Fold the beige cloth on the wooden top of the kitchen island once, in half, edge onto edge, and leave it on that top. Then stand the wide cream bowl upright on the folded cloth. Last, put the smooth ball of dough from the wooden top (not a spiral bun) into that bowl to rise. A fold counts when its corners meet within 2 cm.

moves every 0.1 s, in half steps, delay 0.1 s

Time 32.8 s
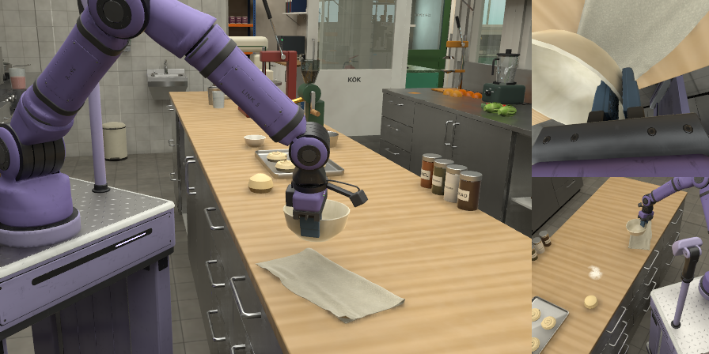C516 R528603513507597523473524407010e443489502

R508532431
R506528446
R504518465
R501508482
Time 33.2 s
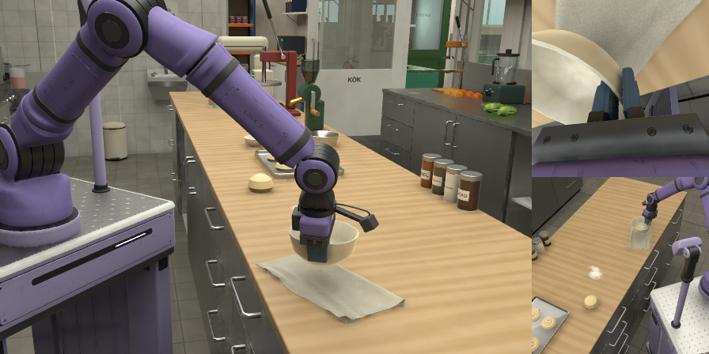C516 R530608503507597523473524407010e444496496

hold
hold
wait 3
R500496504503500499500
hold
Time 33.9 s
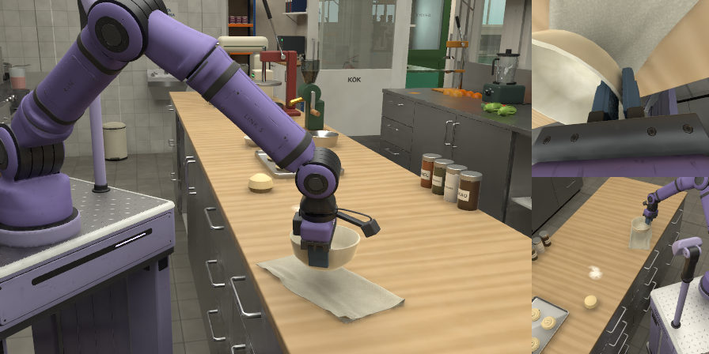C516 R530609502507597523473524407010e444496495

hold
hold
R499516506
R501536510
R501542510
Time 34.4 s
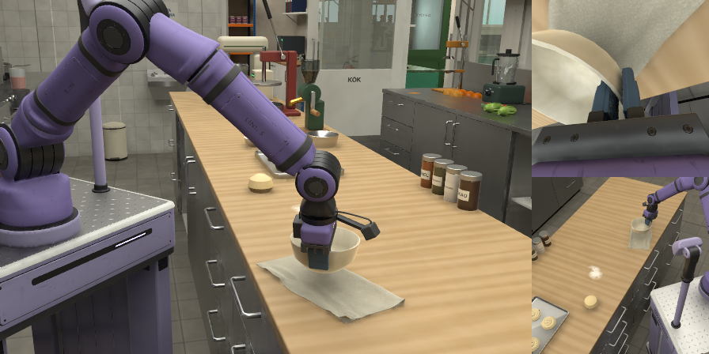C516 R530615503507597523472524407010e446499495

R500532507
R498526503
R499518502
R499508502
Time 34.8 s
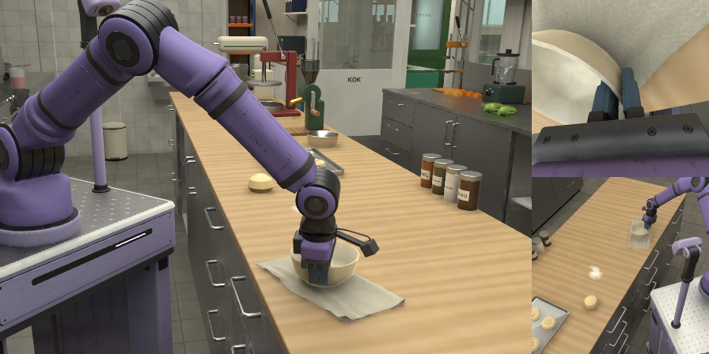C516 R530620504507597523473524407010e449502494

hold
hold
hold
R497500501498500499521
hold
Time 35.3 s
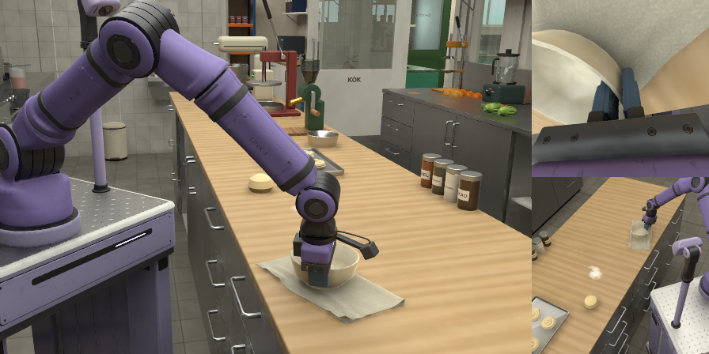C516 R530620504507597523473524407011e449502494

hold
hold
R500496500
R498482496
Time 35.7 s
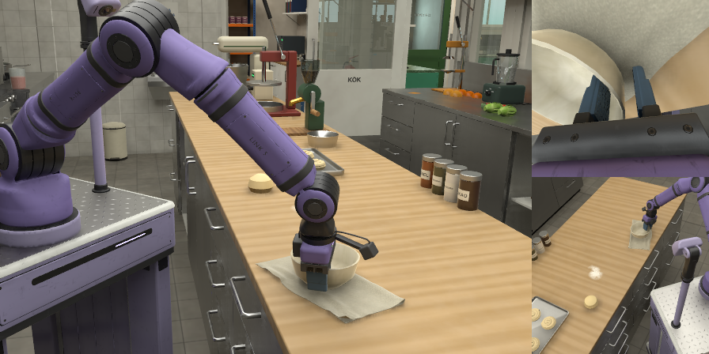C516 R530620504507597523473524407031e449502494

R496464495500500500508
R494442499497500501500
R492428507496500502518
R489428535492500502500
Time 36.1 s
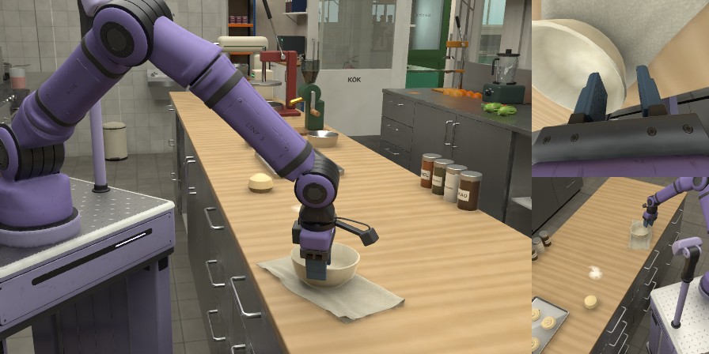C516 R529610503507597522472523407054e445495497

R486438564489500503500
R485462590491500504500
R483486601494500503506e505470556
R485498607
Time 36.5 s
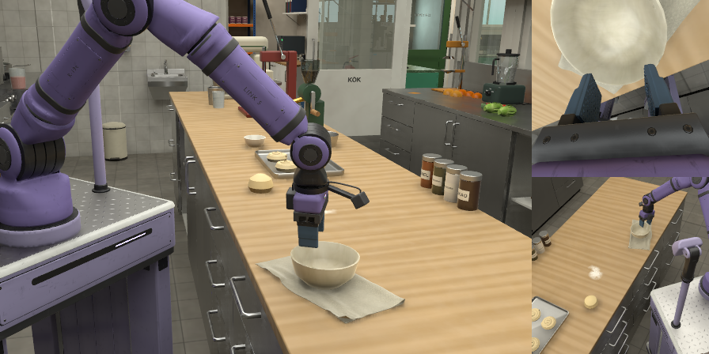C516 R526601521505599515472515405060e444485510

R484500608497500501500
R484498608497500501500
R484498608497500501506
R484498608497500501500
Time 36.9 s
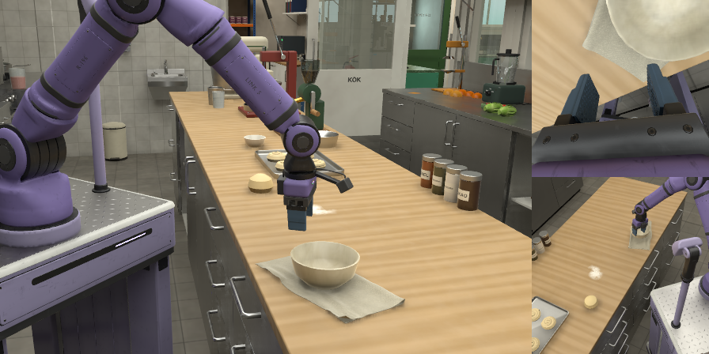C516 R522602544504599513472513405066e446480524

R483500610
R484500608497500501500
R484498608497500501506
R481498609497500501500
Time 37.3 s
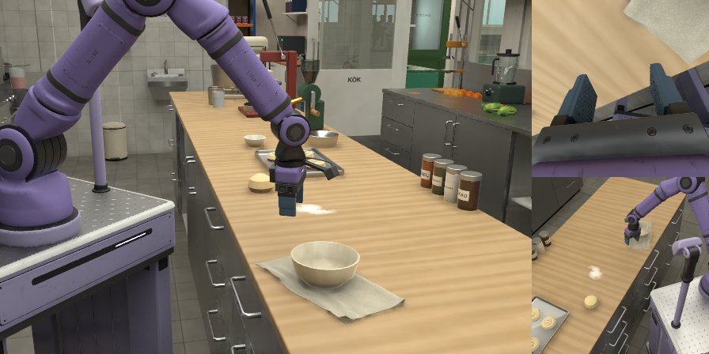C516 R518602568503599510472511405072e448478538

R482500607497500501500
R484498608
R484498608497500501506
R483498606
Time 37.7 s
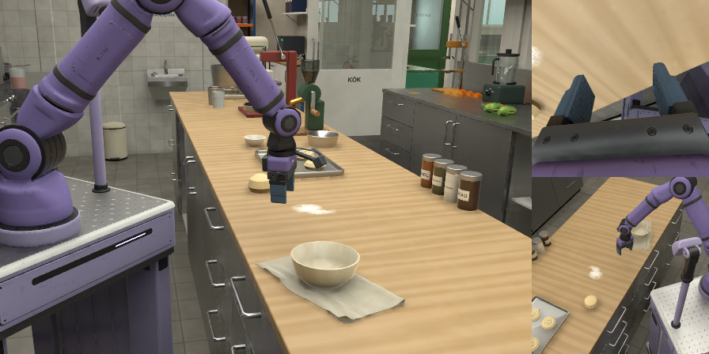C516 R514602591503600508471509405078e449477554

R484500608497500501500
R483500610e509510561
R482500607497498501506
R483498606497498501500
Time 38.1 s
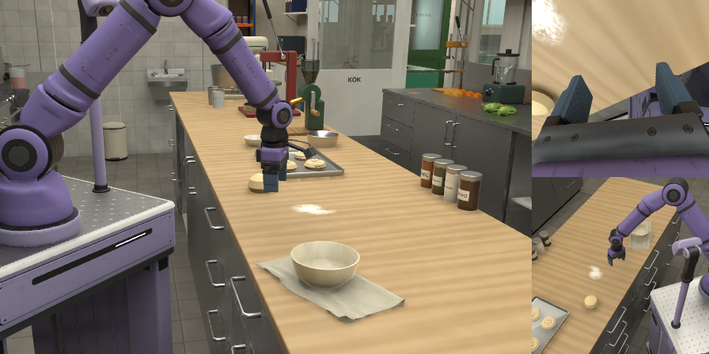C516 R510602617502600506472506404084e450479568

R482498607497500501500
R482500607
R482500607497500501506
R482498607497500501500
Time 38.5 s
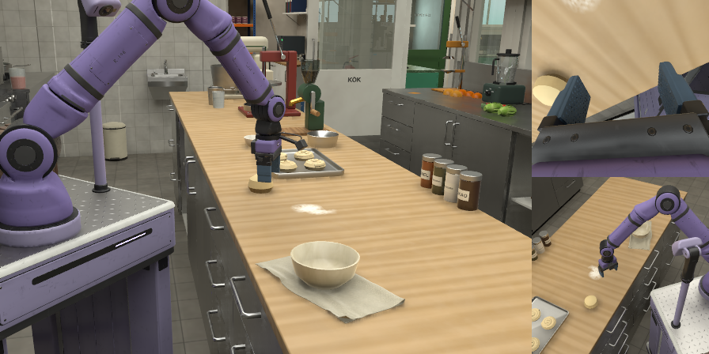C516 R507603638501600504472504404090e451483583

R483498606497500501500
R482500607497500501500
R481500609497500501504
R482500607
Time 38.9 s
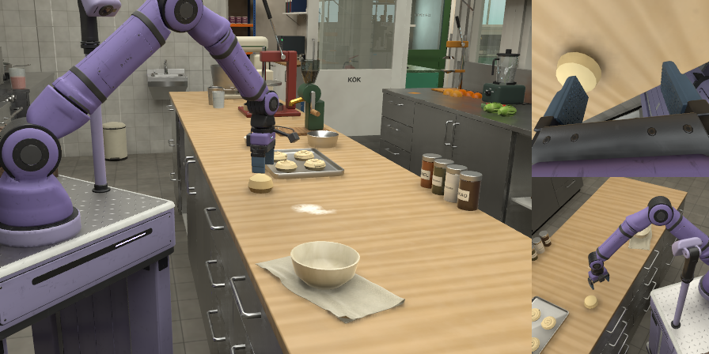C516 R503603662500600501471501404094e450489598

R482498603498500499500
R484498583
R487498559499500502500
R493498528
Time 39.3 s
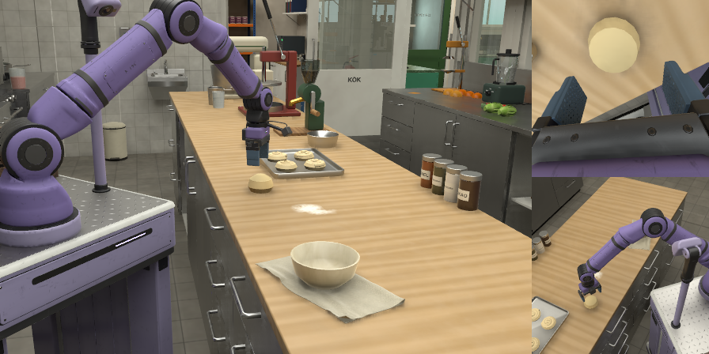C516 R500603681499600500471499404094e449495610

hold
R498498499
hold
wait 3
R498496496
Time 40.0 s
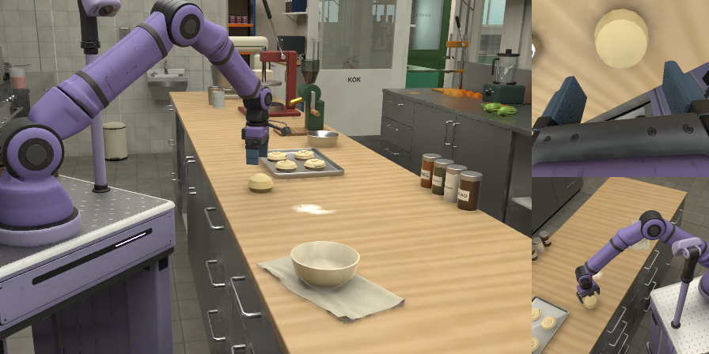C516 R500603681499600500472500404094e449496610

hold
R498498496
hold
hold
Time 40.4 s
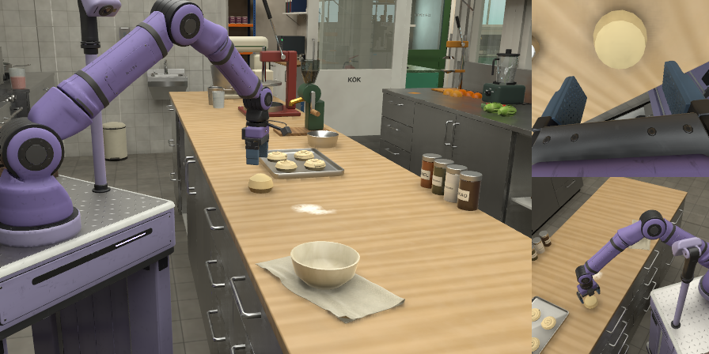C516 R500603680499600500471500404094e449496610

R502522497e512514500
R506548494e520528505
R504564493e522534510
R502566497e520536514
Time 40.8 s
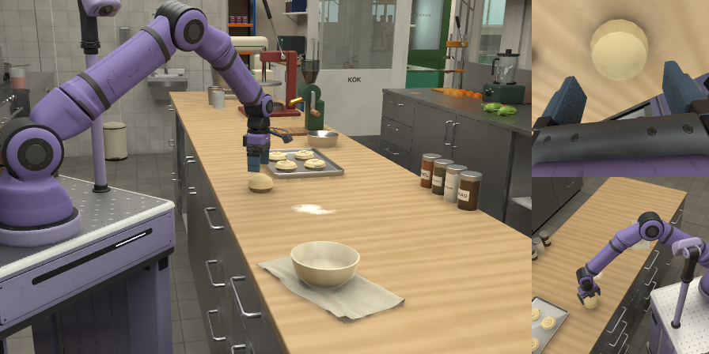C516 R501614679499600500471500404094e453501611

R499566497e519538515
R498558499e514534515
R497536501e508520509
R497514501e502508504
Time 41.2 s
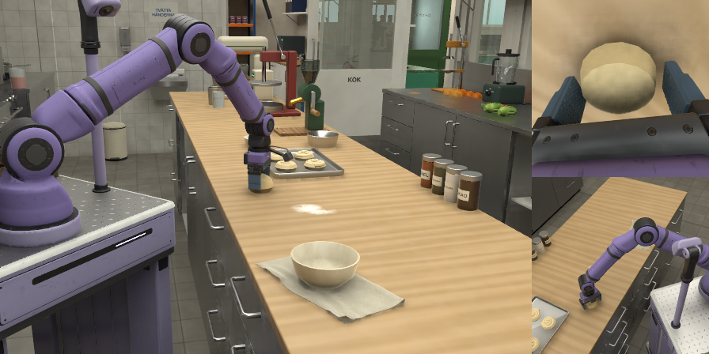C516 R501625679499600500471500404094e456508614

hold
hold
R497496501501500498497
hold
R497498498498500499497
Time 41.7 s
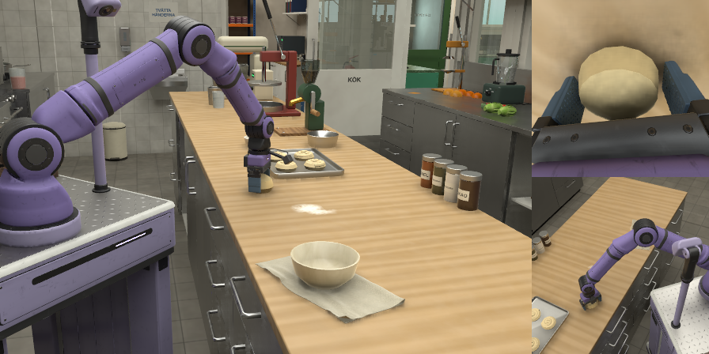C516 R501625679500600500471500404091e456508614

R497498498
R497498501500500500497
hold
R498498499500500500497
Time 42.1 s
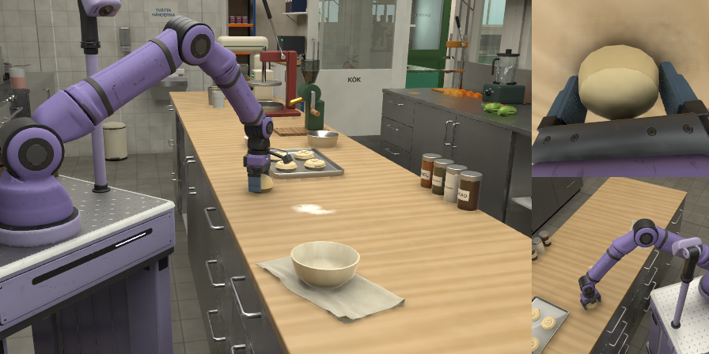C516 R501625679500600500471500404085e456508615

hold
R498496499500500500497
hold
hold
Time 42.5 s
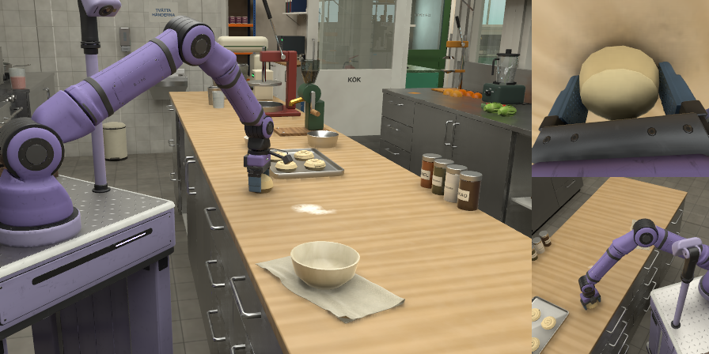C516 R501625679500600500471500404081e456508614

R496494500500500500497
R496490500
R498480499
R499468497501500498497
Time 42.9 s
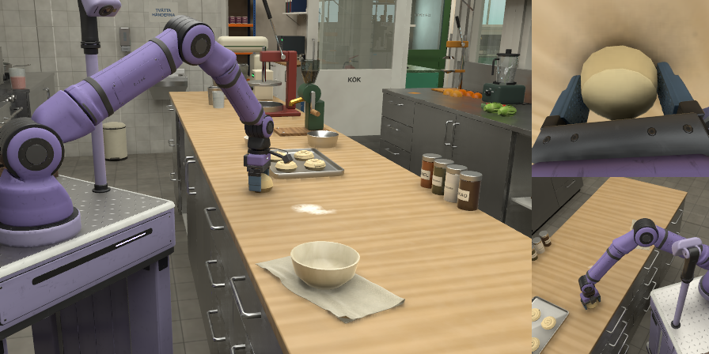C516 R501623679500600500471500404079e455507614

R500450493
R498434487
R500426479500500500497
R503430471
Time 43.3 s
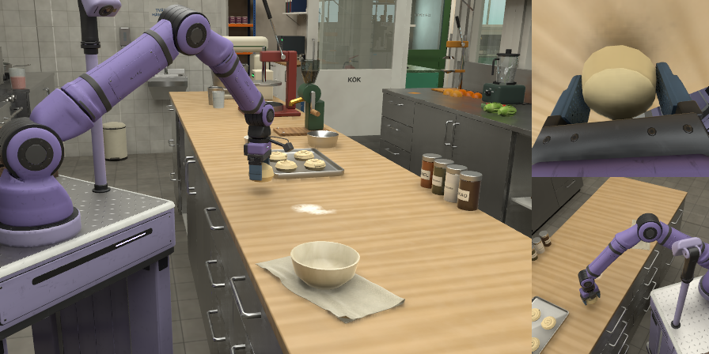C516 R502610675500600500471500404076e452499609

R507444456
R509456440500500500497
R512472424
R514484411
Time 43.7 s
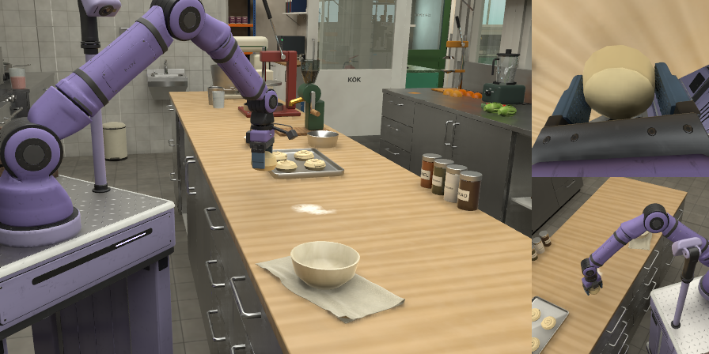C516 R504602664500600500471500404075e451490600

R516494401500500500497e508476438
R517496399
R519496395
R516494396
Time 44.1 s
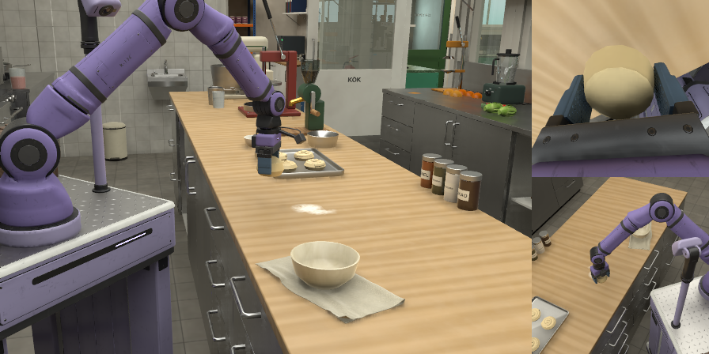C516 R509602642500600501472501404073e452485586

R516496396497500501497
R517496399
R517498399
R516496396
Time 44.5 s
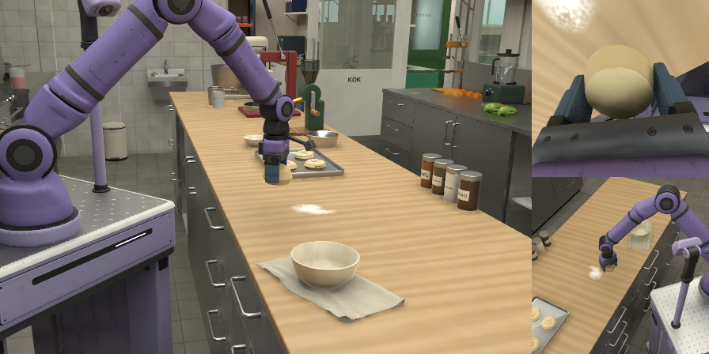C516 R514602619500600500472500404072e452482574

R516496396
R518496397500500500497
R517496399
R516496396
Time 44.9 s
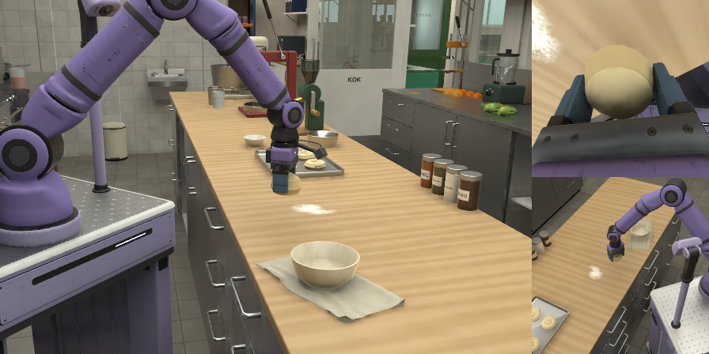C516 R519602594499600500472500404071e452480561

R517496399
R518496397e501502438
R518496397
R516496396
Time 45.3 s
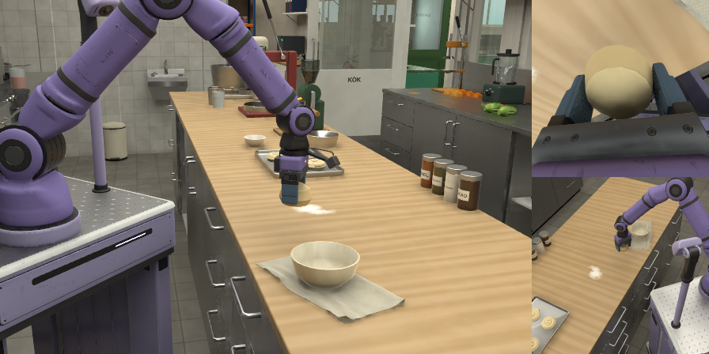C516 R523602574499600500472500404070e452480548

R516496396
R517498399
R517498399
R517496399
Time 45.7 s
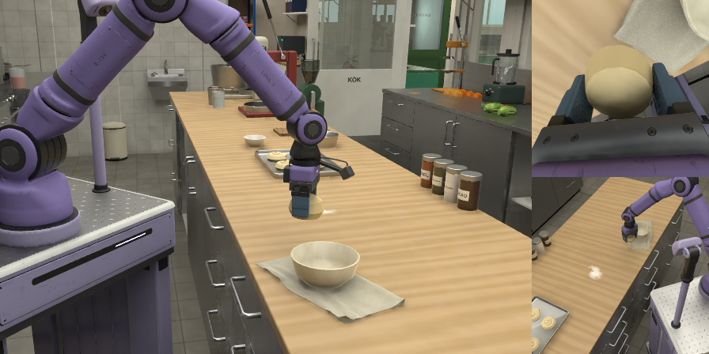C516 R528602552499600500472500404070e452482537

R517496399
R516498401
R513504409
R513506422
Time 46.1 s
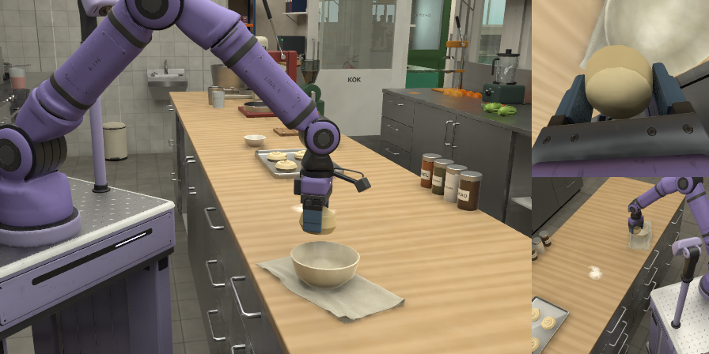C516 R532602530499600500472500404070e452486526

R511512433498500499500
R509512445
R506506466
hold
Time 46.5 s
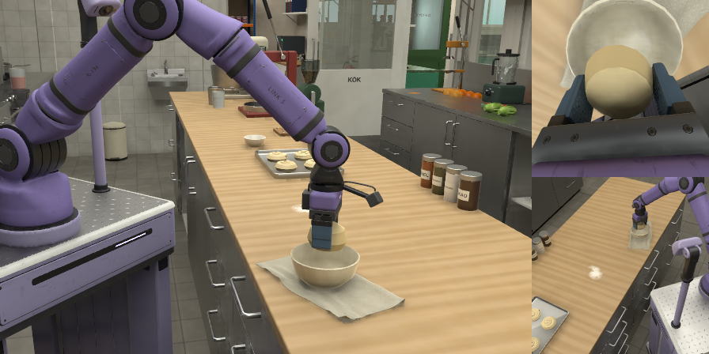C516 R534605518500600500472500404070e454490520

R499496502
hold
R497496501
hold
R499496502
R498496503
R498496503
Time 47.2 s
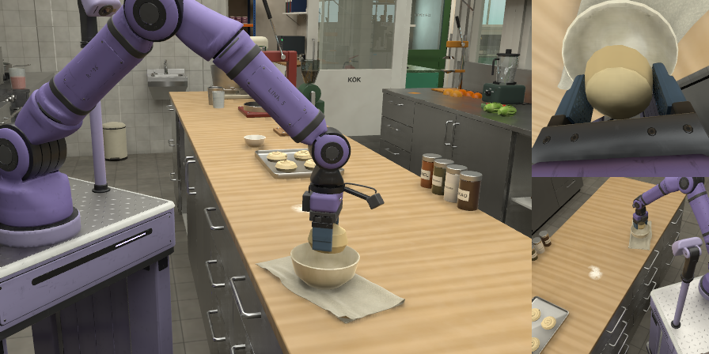C516 R534605518500600500472500404070e454489520

hold
hold
R497524501
R496552502
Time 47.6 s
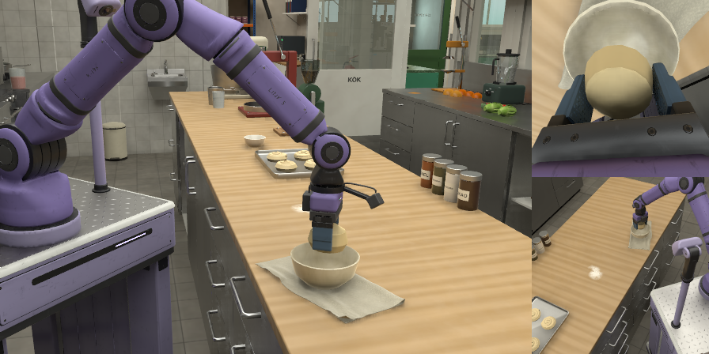C516 R534609518500600500472500404070e455490520

R495560501
R496550500
R497538501
R498528503e513522489
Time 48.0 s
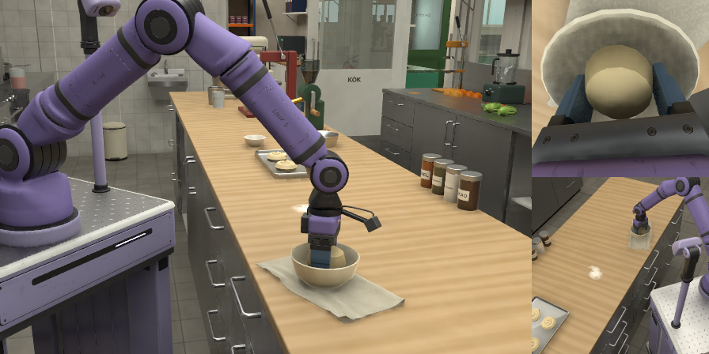C516 R534620519500600500472500404070e460497519

R499514502e506512490
Re502506497
hold
R497494501
R497496501500500500509
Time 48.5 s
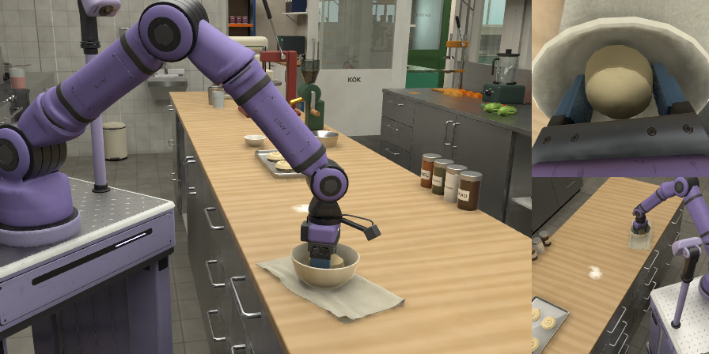C516 R534622519500600500472500404070e460498518

hold
hold
hold
hold
